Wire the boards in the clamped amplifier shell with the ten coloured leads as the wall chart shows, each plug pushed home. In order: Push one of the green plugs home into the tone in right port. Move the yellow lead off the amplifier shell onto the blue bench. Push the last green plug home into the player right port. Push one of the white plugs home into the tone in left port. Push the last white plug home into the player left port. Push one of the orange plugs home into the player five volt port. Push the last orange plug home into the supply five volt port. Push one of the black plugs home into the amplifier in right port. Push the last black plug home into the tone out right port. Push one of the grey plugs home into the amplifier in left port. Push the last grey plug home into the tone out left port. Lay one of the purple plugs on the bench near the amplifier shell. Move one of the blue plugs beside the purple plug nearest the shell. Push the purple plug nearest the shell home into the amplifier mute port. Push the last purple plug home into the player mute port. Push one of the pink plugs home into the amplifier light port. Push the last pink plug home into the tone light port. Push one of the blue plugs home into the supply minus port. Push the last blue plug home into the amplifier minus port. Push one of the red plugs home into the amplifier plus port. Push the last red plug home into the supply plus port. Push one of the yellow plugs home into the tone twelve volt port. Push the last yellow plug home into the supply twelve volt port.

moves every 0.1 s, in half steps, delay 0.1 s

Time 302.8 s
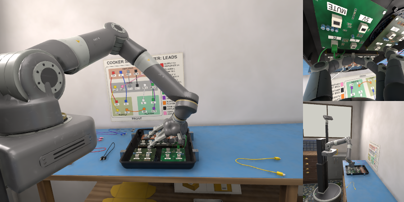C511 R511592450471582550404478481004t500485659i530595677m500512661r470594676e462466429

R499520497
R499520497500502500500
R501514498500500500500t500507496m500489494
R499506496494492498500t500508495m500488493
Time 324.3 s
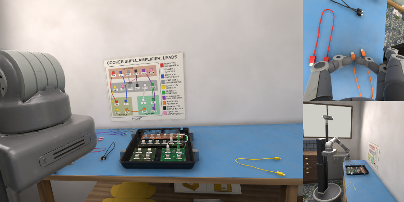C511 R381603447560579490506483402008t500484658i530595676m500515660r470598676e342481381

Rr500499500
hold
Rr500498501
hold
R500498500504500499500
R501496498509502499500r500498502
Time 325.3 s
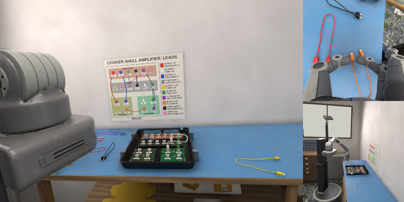C511 R381599446561579493505487401011t500482658i530595676m500516660r470596676e341479378

R500488500i500519489r500521487
Ri500518488r500520487
Ri500513490r500515489
Ri500511491r500510492
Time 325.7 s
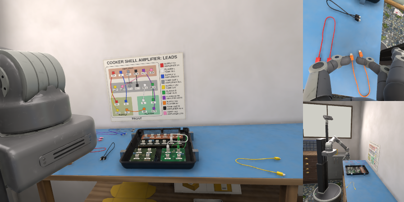C511 R381597446561579493505487401012t500481658i530613666m500516660r470614665e342477377

hold
R494498498501500498500
R486496497501500496500i500502498
R480496495502500494500r500501499
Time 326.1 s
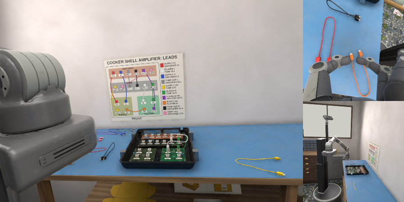C511 R380597446561579493505487401012t500481658i530623658m500516660r470624658e341477377

R480498495502500494500
R480502497502500494500
R482502496500500494500
R489504496499500496500
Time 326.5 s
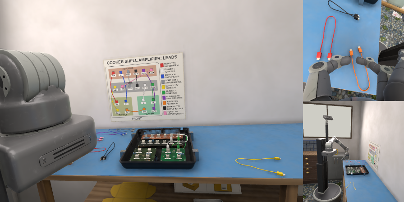C511 R375596445565576494504489401012t500481658i530624657m500516660r470625657e340480375

R496504499
R500502500
hold
R500500500
hold
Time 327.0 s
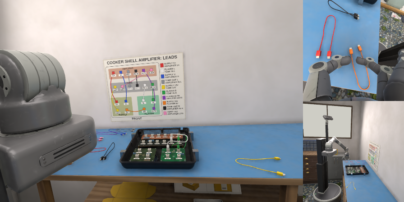C511 R374597445566575494504488401012t500481658i530624657m500516660r470625657e340482374

hold
R506502500500498500500
R515504501500494500500
R522510504500490500500
R527516503500488500500
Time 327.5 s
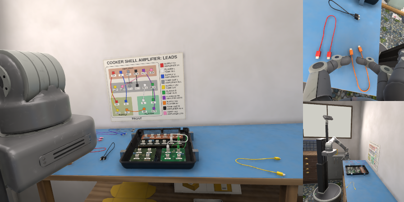C511 R376597445566575495506488401012t500481658i530624657m500516660r470625657e339482374

R522520504500490500500
R516522502
R510522501
R506518502
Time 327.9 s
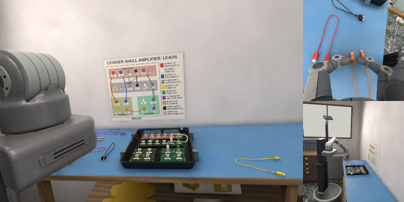C511 R380601446567575499513488402012t500481658i530624657m500516660r470625657e339484373

R504512501
R503508499
hold
R500502500
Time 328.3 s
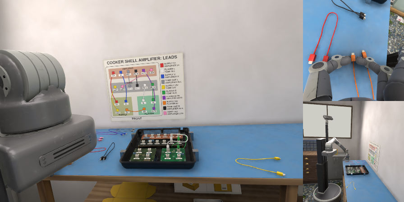C511 R382605447567575499512488402012t500481658i530624657m500516660r470625657e339486374

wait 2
Rt500501500m500498500
Rt500505500m500495500
Rm500495500
Rm500495500
Rt500499500m500498499
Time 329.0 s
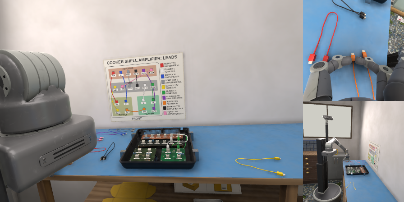C511 R382605447566575499512488401006t500484658i530624657m500513661r470625657e339486374

Rt500501498i500497503m500495496r500497502
Rt500504497i500494505m500491494r500493506
Rt500505497i500493506r500493506
Ri500492506m500492497r500492506
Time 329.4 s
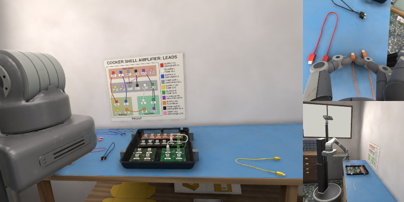C511 R382605447566575499512488401005t500484658i530622659m500512659r470622659e339486374

Rt500506497i500492506m500491496r500492506
Ri500492506r500492506
R500498500i500492505r500492505
R500494500i500492505r500492505
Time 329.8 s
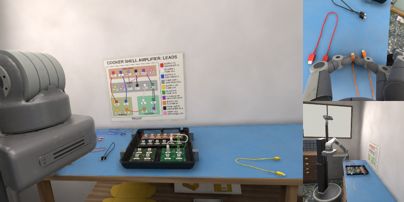C511 R382605446566575499513488402005t500484658i530613666m500512660r470615665e339486374

R502484501i500492505r500492505
R502470501i500492505r500492505
R502468501i500492504m500492496r500492505
R500474500t500504498i500492504m500495498r500492505
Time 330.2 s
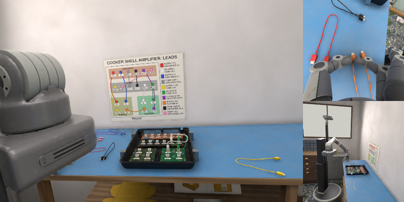C511 R382601446566575499513488402005t500484658i530604672m500512660r470608670e339484373

R500484500t500502498i500495502m500497498r500492504
Ri500501500r500496502
Ri500503498m500497498r500499500
Ri500504498r500502499
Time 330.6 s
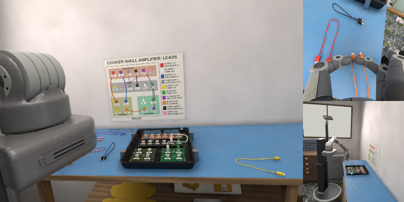C511 R381598446566575499513488402005t500484657i530597675m500512660r470599674e339481372

Rt500503499i500503498m500496499r500503498
R503490499500502500500t500505498i500501500m500493497r500501500
R504474495500506500500i500498501r500497501
R508452490500514500500i500496502m500492496r500495502
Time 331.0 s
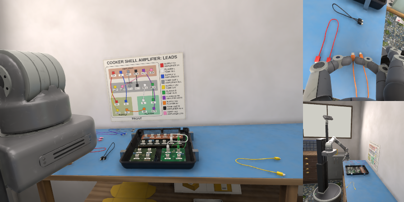C511 R382597446566575499512488401005t500484657i530601673m500512660r470601673e339480372

R512428485500522500500t500505497i500495502r500495502
R514404484500528500500t500506497m500491495e525428509
R517384481498534499500t500507496m500489494
R517370483497538501500t500508495i500499501m500488493r500499501
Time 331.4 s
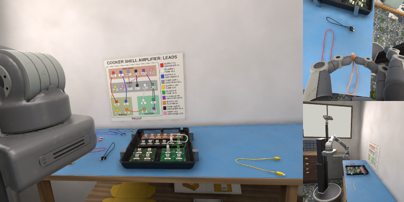C511 R384582443565575490497489401005t500484658i530596675m500512660r470596675e342469372

R516368484497538501500t500509495i500499501m500486492
R518368491498538499500t500510494m500484491
R520366497498540499500t500511494m500483490
R528366499497540501500r500499500
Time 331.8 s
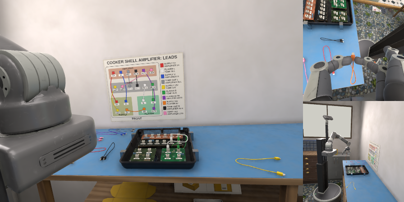C511 R387553439558576472470488405005t500484658i530595676m500512660r470595676e351450374

R538368501497540501500
R551376499497540503500t500511493
R565388497497540503500
R584410498499538502500
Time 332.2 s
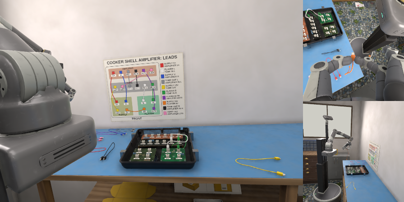C511 R395524439546577456444487418004t500484658i530595676m500512660r470594676e364436377

R597434496499538502500
R612458495501538504500i500499500m500484490
R625480493502536505500t500510494m500485491
R637492491504536506500t500507495m500489494r500499501
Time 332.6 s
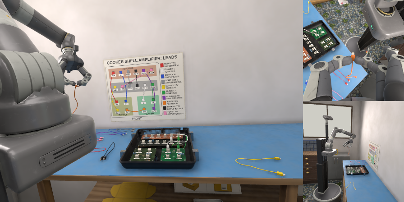C511 R415509438528579446423485438004t500484658i530595676m500512660r470594676e377427382

R646496490506538506500t500508495m500488493
R652498490508538507500t500509494m500486492
R652500490513538507500t500510494m500484491r500500499e569504558
R646500488515536505500t500511493m500483490r500501499e567510557
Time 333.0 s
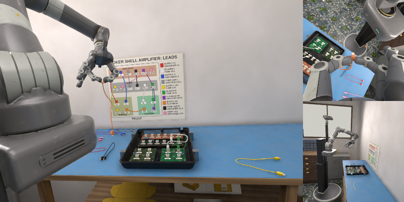C511 R447508436507582444409482463004t500484658i530594676m500512660r470594677e391425394

R637500489517532506500
R635500490520530505500r500501500
R633498489522526504500
R629498488522524504500
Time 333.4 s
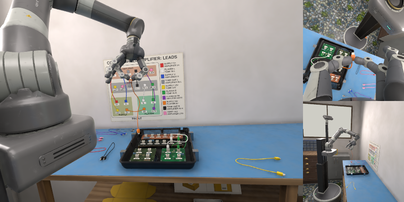C511 R478508434488588455403480486004t500484658i530594676m500512660r470595676e410427405

R627498489525522502500
R628500492529520502500
R629500490532520501500
R627500487532516501500
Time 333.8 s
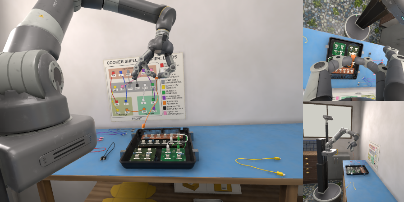C511 R506508432478594474403477500004t500484658i530594676m500512660r470595676e432428410

R627500489532514499500
R628502492535512497500
R629504490537510498500
R625516489537508498500e603530477
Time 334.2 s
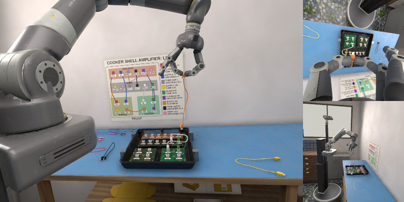C511 R535508429475597500403475506004t500484658i530594676m500512661r470595676e456430407

R618532490537506496500
R606554495540504495500
R593572495540504495500
R580590494536504494500
